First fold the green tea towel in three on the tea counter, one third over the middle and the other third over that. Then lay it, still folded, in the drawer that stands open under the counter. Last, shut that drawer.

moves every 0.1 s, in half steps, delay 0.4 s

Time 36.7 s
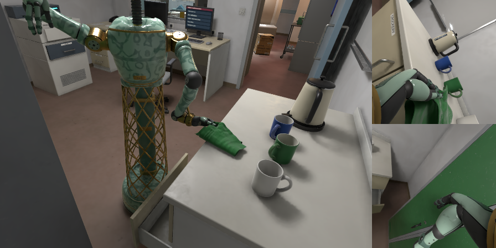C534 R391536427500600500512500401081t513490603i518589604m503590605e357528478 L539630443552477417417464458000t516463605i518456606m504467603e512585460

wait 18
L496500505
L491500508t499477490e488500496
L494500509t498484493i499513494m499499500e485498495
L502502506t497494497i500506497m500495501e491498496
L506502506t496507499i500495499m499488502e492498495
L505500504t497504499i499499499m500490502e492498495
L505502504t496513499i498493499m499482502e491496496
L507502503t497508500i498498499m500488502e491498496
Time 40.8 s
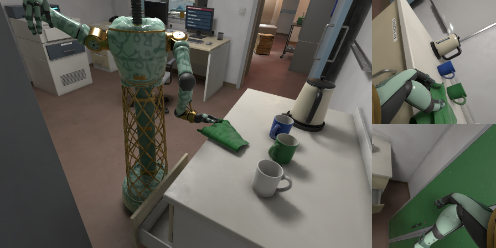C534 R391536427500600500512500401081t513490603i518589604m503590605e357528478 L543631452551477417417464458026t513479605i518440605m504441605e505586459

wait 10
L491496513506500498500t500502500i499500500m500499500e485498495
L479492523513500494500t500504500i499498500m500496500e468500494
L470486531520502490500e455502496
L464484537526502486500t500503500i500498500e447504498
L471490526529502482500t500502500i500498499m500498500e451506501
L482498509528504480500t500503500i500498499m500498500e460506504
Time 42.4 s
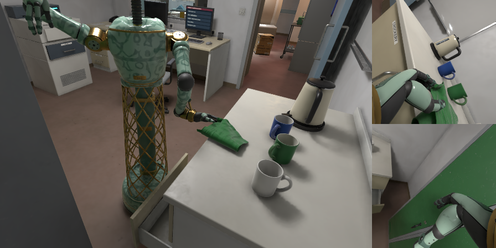C534 R392536427500600500512500401081t513490603i518589604m503590605e357528478 L540630455551480416416468456029t513481605i518440606m503440605e502586458

L492504498529506482500e474506505
L498506494529508482500t500503500i500498500m500498500
L501508490529508482500
L498508489530508481500t500502500i500499500m500498500
L496506491530508481500
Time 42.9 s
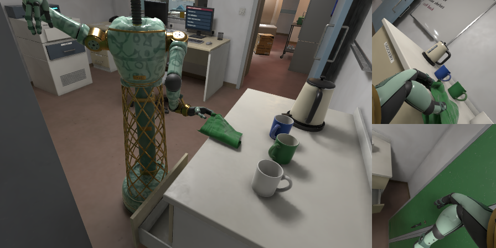C534 R391536427500600500512500401081t513490603i518589604m503590605e357528478 L533628459546494412412492454036t512485605i518436605m503436605e492588458

L497506492529508482500t500502500i500499500m500498500
L499508491528508480500
L498508489528508480500t500502500i500495501m500498500
L498508489526508478500
L496508491526508478500t501502500i500494501m500498500
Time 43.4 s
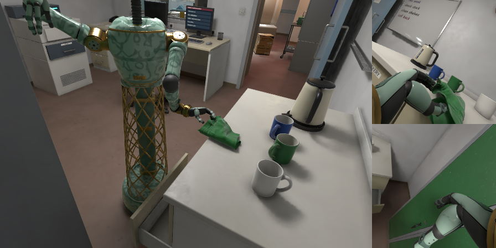C534 R391536427500600500512500401081t513490603i518589604m503590605e357528478 L532631456540512409410521463040t512487605i518437605m503434605e489589459

L496508491526508478500i500495500
L498508489526508478500t500502500i500495500m500498500
L498506489527508476500i500495500
L496508491527508476500t500502500i500495500m500498500
L496508491525506477500
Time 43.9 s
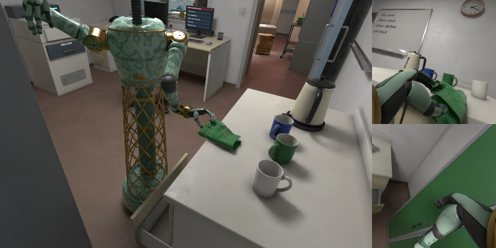C534 R391536427500600500512500401081t513490603i518589604m503590605e357528478 L531633453537528411414547479045t513490605i518434605m503431605e487591461

L498508489525506477500t500502500i500496500m500498500
L497508488524508475500
L495508489524508475500t500502500m500498500
L496508491524508475500t500502500
L496508491523508473500t500502500i500498500m500498500
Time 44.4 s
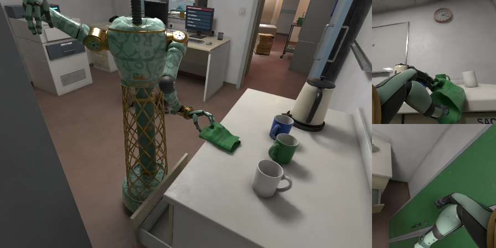C534 R391536427500600500512500401081t513490603i518589604m503590605e357528478 L530636449538541417427568500050t513492605i517429605m503429605e485592462

L495508489522508474500t500502500
L495510489522508474500t500502500i501497501m500498500
L496510491522508474500
L496508491522508474500t500502500i501497500e503500501
L497506492518506479500e506498498
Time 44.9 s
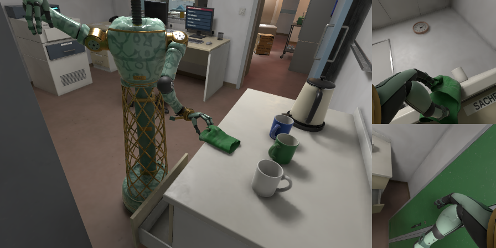C534 R391536427500600500512500401081t513490603i518589604m503590605e357528478 L529638446543549425446581522055t513494605i517427605m503426605e483593463

L500504496510504486500
L500502500506502494500i500498500
L501500502
Li499499500
hold
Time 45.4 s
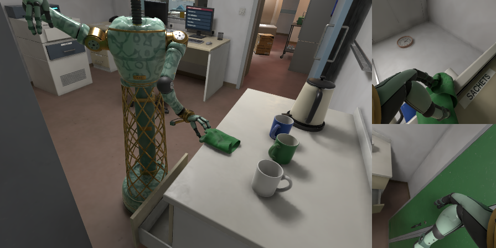C534 R391536427500600500512500401081t513490603i518589604m503590605e357528478 L527641443550553431467585541059t512497605i518425605m503425605e482593464

hold
hold
hold
Li501500500
hold
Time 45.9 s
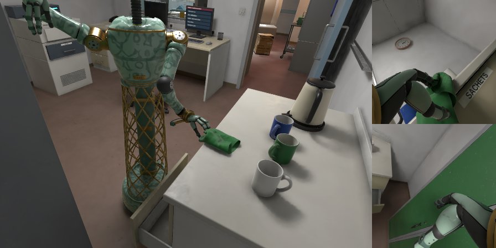C534 R391536427500600500512500401081t513490603i518589604m503590605e357528478 L527641443550553431468585543060t512497605i517424605m503425605e482593464

hold
hold
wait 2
Li499499500
Lm501500500
Li499500500
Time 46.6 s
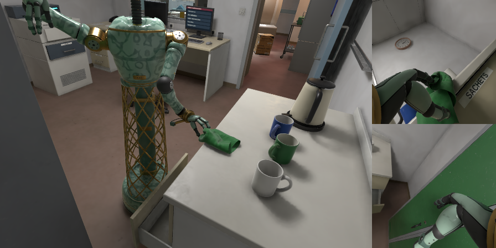C534 R391536427500600500512500401081t513490603i518589604m503590605e357528478 L527641443550553432468585543060t512497605i518425605m503425605e482593464

L502498503504498502500
L502496506510498508500t500501500e502480485
L502492511519496514500t500495500i500503500m500502500e507466474
L501490513524494518500t500498500i500502500e510454467
L501490513525496520500t500497500i500502500e513450468
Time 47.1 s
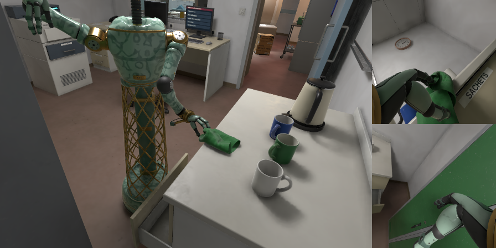C534 R391536427500600500512500401081t513490603i518589604m503590605e357528478 L527641443550554433468584543060t512497605i518425605m504425605e482593463

L504488514524496523500t501491500i500507500m500504500e519448471
L508488521521496525500t500499500i500501500m500501500e532452475
L514490526517496527500t500493500i500506500m500504500e536460482
L520492532513496527500t500502500i500499500m500501500e535472487
L523492535509498525500e532486494
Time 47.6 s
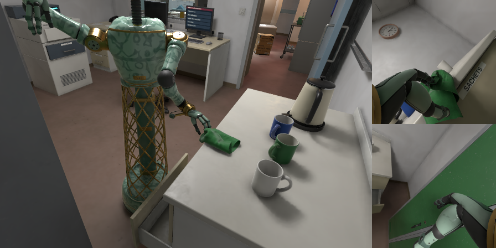C534 R391536427500600500512500401081t513490603i518589604m503590605e357528478 L527639446543573446454569557055t513494605i518427605m504426605e484584457

L521494536505500518500
L522496538500500514500
L525498539498500511500
L524498537496500509500
L522498534496500509500
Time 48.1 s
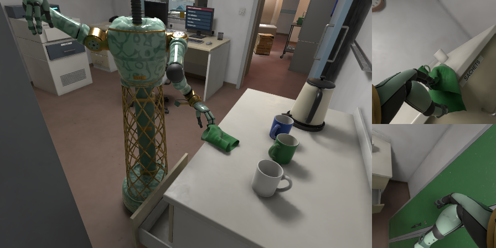C534 R391536427500600500512500401081t513490603i518589604m503590605e357528478 L531637454524588458438547563049t513491605i518429606m503429605e493575453

L518500529497500507500
L511500517498500504500i499500499m500501499
L504500507
hold
hold
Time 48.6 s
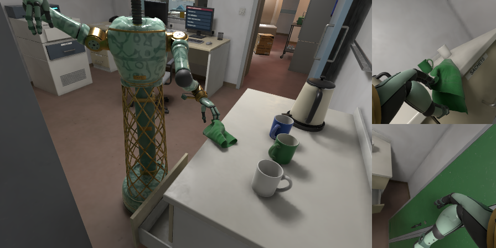C534 R391536427500600500512500401081t513490603i518589604m503590605e357528478 L536636463515589456434542562050t513492605i518429606m503429605e502582456

hold
Lm500500501
Li500500501
L500500500500494500500
L499498498499488503500i500501501m500501500
L500498496499480503500t500498500i500503500
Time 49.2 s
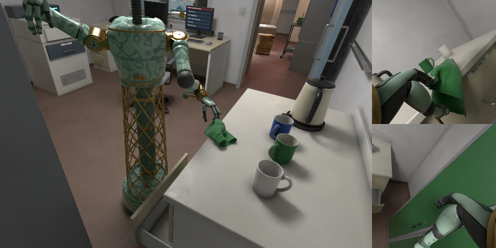C534 R391536427500600500512500401081t513490603i518589604m503590605e357528478 L537636464514588455434542562050t513492605i517429605m503429605e504583457

L500496493498472501500t500500499i500501500
L498494489498468501500t500496500i500502500m500502500
L498494489499466503500t499500500i500500499m500501500
L499494491499466503500
L499494491498466501500t500501500
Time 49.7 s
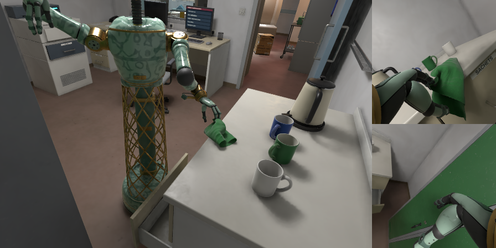C534 R392536427500600500512500401081t513490603i518589604m503590605e357528478 L537635463518588457426541553049t513491605i518430606m503430605e503580455

L498496489497466502500
L500496488498466504500t500499500i500500501m500501500
L501494490499468503500
L501494490499468503500i500501501
L501494490499466506500i500501500
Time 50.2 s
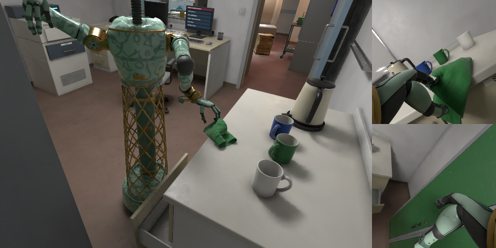C534 R391536427500600500512500401081t513490603i518589604m503590605e357528478 L537634460530588464412541526047t513491605i518431605m503431605e502566451

L501496490498466508500
L504496488499470513500
L507498488499472517500
L507498488501474521500m501501500
L508498490501476523500
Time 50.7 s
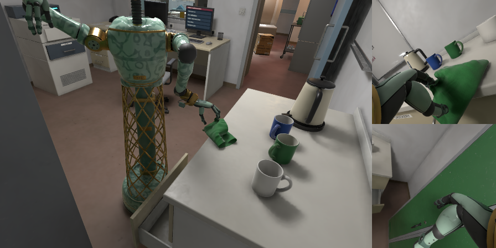C534 R391536427500600500512500401081t513490603i518589604m503590605e357528478 L536632457537589474407537496046t513490605i518432606m503431605e504555451

L508498490501476523500
L510498489500476522500
L507500488500478522500
L506504491500480519500
L504512495500486512500i499499500
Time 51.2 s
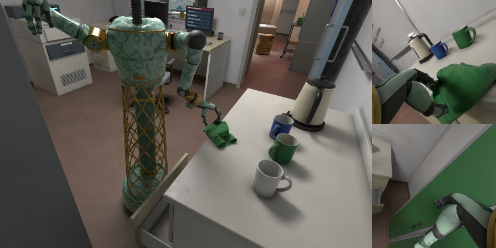C534 R391536427500600500512500401081t513490603i518589604m503590605e357528478 L537632453525595483406520471045t513490605i518432605m504432605e512544455

L502522499499494506500
L501526502m499500500
L501522502500500500500m499500499
L501514502
hold
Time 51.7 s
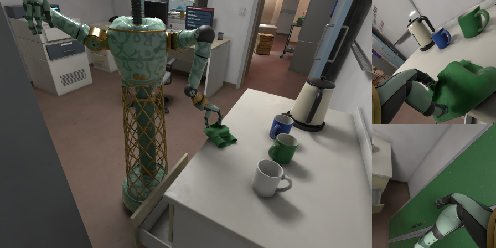C534 R392536427500600500512500401081t513490603i518589604m503590605e357528479 L538633450512598486411505455045t513490605i518432605m504432605e519540459

L504500495500498500500
L509500487500496500500
L511500481500494500500i500500499
L514500477500494500500
L514500477498492501500i501500500m501501501
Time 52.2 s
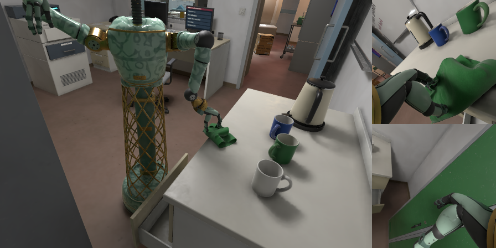C534 R391536427500600500512500401081t513490603i518589604m503590605e357528479 L538637449512598487411505455046t513490605i517432605m503432605e519544458

L511500476498490501500
L509502477499482498500
L506504480500476500500t503500500
L501504480500472500500
L499504479500468500500i499500500
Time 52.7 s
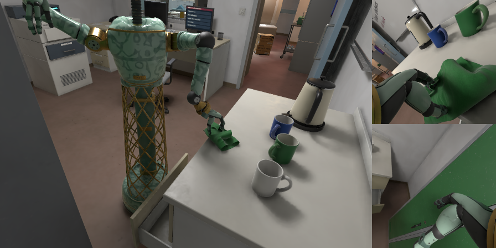C534 R391536428500600500512500401081t513490603i518589604m503590605e357528478 L541637444512598487414504449046t511490605i518432605m503432605e520545458

L497504481500466500500
L498504482500466500500
L499504484500468500500m500500499
L499504484500468500500
L499502487500474500500
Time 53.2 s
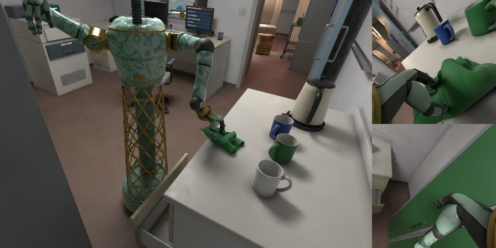C534 R391536427500600500512500401081t513490603i518589604m503590605e357528478 L542637437515598491430504429044t513489604i518432605m504432606e520551457

L499502491500482500500t501502500m500499500
L501502497499490498500
hold
Lt500502500
Lt500502500
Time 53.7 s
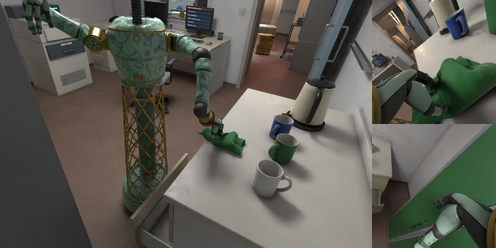C534 R391536427500600500512500401081t513490603i518589604m503590605e357528478 L541637432517598495452504413044t513489604i518432605m504432605e518559455

L500502504502500499500
L499494506505498497500
L497482507508496497500m499500501
L491480513509494496500t499500500
L482484521508490495500t499499500i500501500m500501500
L477490527508488495500
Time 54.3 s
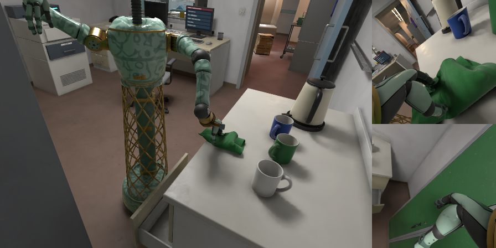C534 R391536427500600500512500401081t513490603i518589604m503590605e357528478 L541637432518598495454504411045t514489604i518432605m504432605e517561455

L475496528508490497500t500498500
L477502524509490496500t500499500m500501500
L483508518511492495500
L492514510511494495500
L498516504511496495500
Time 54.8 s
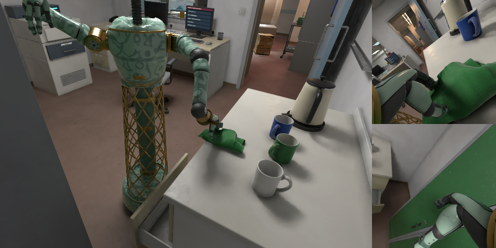C534 R392536427500600500512500401081t513490603i518589604m503590605e357528479 L537633435522598505461513409045t513490604i518433605m503432605e515560454

L499510506508498497500
L500504507t500502500i500497500m500498500
Lt499504500
L505502511503500501500m500498500
L505502511t498507500i500496500m500496500
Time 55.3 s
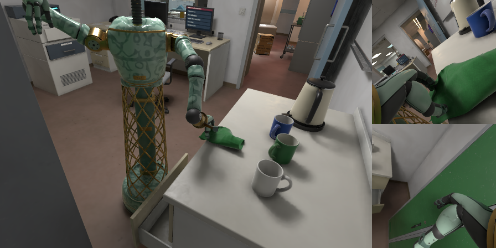C534 R391536427500600500512500401081t513490603i518589604m503590605e357528479 L534636438525595516468524408043t513489604i518433605m503433605e511567453

L505502511t497505500i500498500m500498500
L505502511t497509500i500493500m500495500
L505500511502500499500t497506500i500495500m500499500
L503500512t497511500i500489500m500495500
L503502512t497508500i500492500m500499500
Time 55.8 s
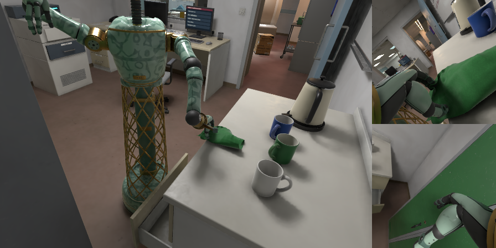C534 R391536427500600500512500401081t513490603i518589604m503590605e357528478 L533635439525595518469526408048t514491604i518431605m503430605e510568453

L503502512t497514499i500486499m500494500
L503502512503500501500t497512499m500497500
L505502511504500500500t497517497i500481497m500493500
L506502513t497518496i500480497m500496500
L504502514t498522494i501475495m501494500
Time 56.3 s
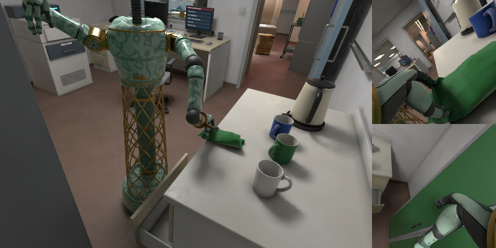C534 R391536427500600500512500401081t513490603i518589604m503590605e357528479 L534635440526595518469526408056t513495605i518428606m503425605e512566453

L505502511t498523493i501475493
L505500511502500499500t500510497i501483492m501495500
L502496511502500499500t502499500i501492495m500496499
Lt502495502i500505502m500498500
Lt501494502i500510504
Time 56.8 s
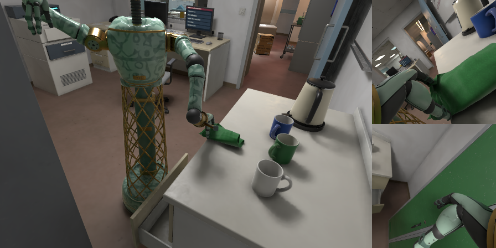C534 R391536427500600500512500401081t513490603i518589604m503590605e357528478 L534635442526595519469527409078t511506604i517415605m503417605e513565454

Lt501495502i499509504
hold
hold
hold
L502500506
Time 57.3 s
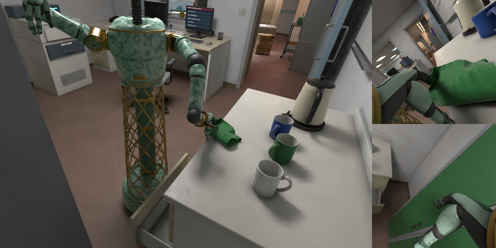C534 R391536427500600500512500401081t513490603i518589604m503590605e357528479 L535635443526594521470528409081t512511603i518411604m504413605e513565454

hold
L502498506
hold
hold
L502496506494502502500t500498501i500501501m500501500
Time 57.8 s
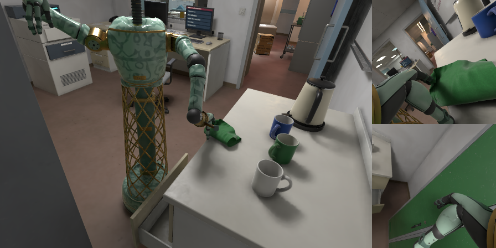C534 R391536427500600500512500401081t513490603i518589604m503590605e357528479 L535635443526594521470528409081t513509604i517413605m504413605e513565454

L504492509487502506500t500496501i500504501m500504500
L505488511481502507500t500493502i500503501m500501500
L506484513475502509500t500498500i500502500m500503500e529442515
L509486513478502510500t500496500i500504500m500505500e525450517
L508490512483502506500
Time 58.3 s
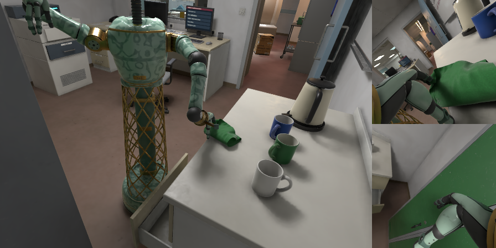C534 R391536427500600500512500401081t513490603i518589604m503590605e357528479 L535634444525596516468523408081t513508604i517414605m504414605e516560454

L506492510489500505500t500497500i500504500m500505500
L506494510492500503500t500497500i500504500m500505500
L506498510494500502500t500497500i500504500m500505500
L505498508495500503500t499493500i500507500m500505500
L505498508495500503500t499492500i500504500m500505500
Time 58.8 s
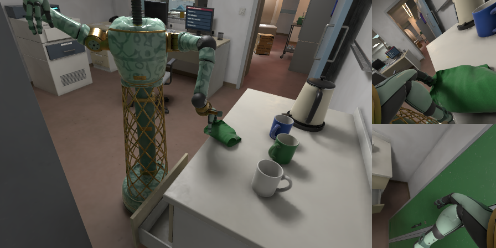C534 R392536428500600500512500401081t513490603i518589604m503590605e357528479 L536631445519598498466505406070t513502605i517419606m504419605e522549458

L506498510i500507500m500505500
L506498510496500500500t500498500i500504500m500505500
L506498510496500500500t500494500i500507500m500505500
L506498510t500491500i500509500m500505500
L507500507i500504500m500505500
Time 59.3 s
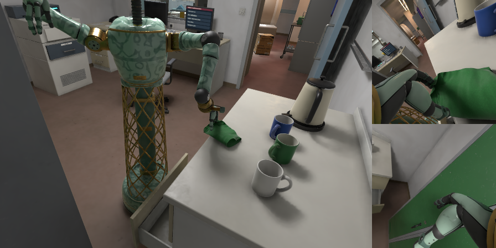C534 R392536427500600500512500401081t513490603i518589604m503590605e357528479 L538630447516598493466499406054t512493605i517426606m504427605e526545462

L505506504509498496500t500497500i500505500m500505500
L501512502519494493500i500502500m500501500
L499516498525494491500t501495499i500506499m500502500
L499520498530494491500t500497500i500503500m500503500
L497520499531492489500t500494499i500505499m500503499
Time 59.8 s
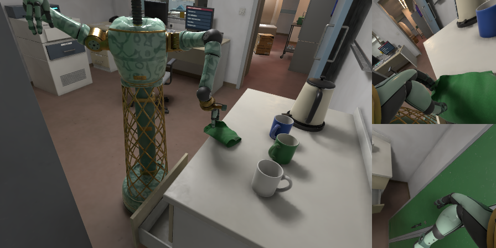C534 R392536427500600500512500401081t513490603i518589604m503590605e357528479 L540630449516598492466498406038t512485605i517434606m504434605e527543463

L498518501530492491500t499500500i500501500m500502500
L499516503523494492500t500501500
L498510504516496495500
L499506506i500499500m500501500
L503506505502500499500
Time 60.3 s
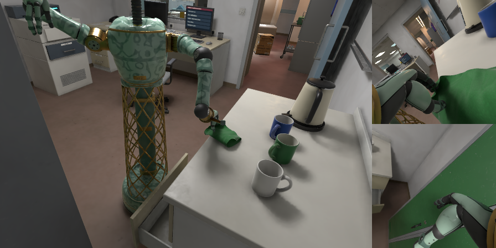C534 R392536427500600500512500401081t513490603i518589604m503590605e357528478 L540635449525595520473527407029t513481604i517441605m504438605e519558456

Lt497504500
Lt497505501
hold
Lt497506501
Lt497507501
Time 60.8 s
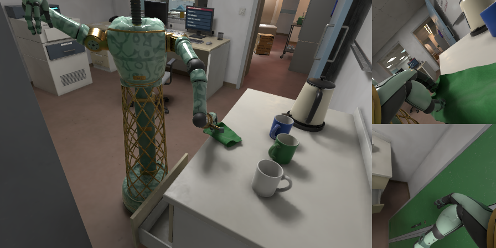C534 R391536428500600500512500401081t513490603i518589604m503590605e357528479 L539636448527591530477537410027t514479604i518440605m504439605e514570455

hold
Lt497508501
Lt497511501i500497500m500498500
L503506508t496512501
L502504511500498500500t496514500i500495500m500496500
L502504511502496499500t496515500
L501504509501494497500t496516500i500496500m500497500
L501504509501494497500t496517500i500496501m500496500
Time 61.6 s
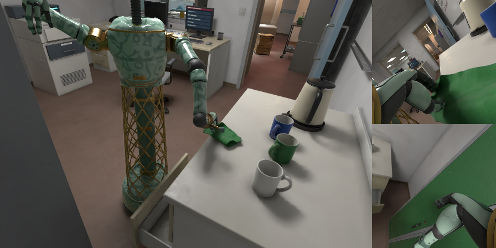C534 R391536427500600500512500401081t513490603i518589604m503590605e357528478 L539636449527591530477537410029t514480604i518439605m504438605e514570455

L501504509502496499500t496518499i500496500
R503500501 L501506509502496499500t495519499i500496500m500496500
L501506509502496499500t495519498i500496500m500497500
L503506508502496499500t495521498i500495500m500496500
L503506508502496499500t494522497i500493500m500494500
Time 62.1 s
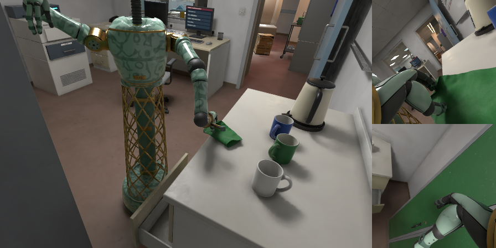C534 R391536428500600500512500401081t513490603i518589604m503590605e357528478 L539635450528591532482538409041t514487604i518433605m503433605e514570455

L503506508502496499500t494522497i500493500
L503506508502496499500t494523495i500490500m500495500
L502508506502496499500t494523495i500489500
L502508506502496499500t495525493i500486499m500495500
L501508509502496499500i500485498m500495500
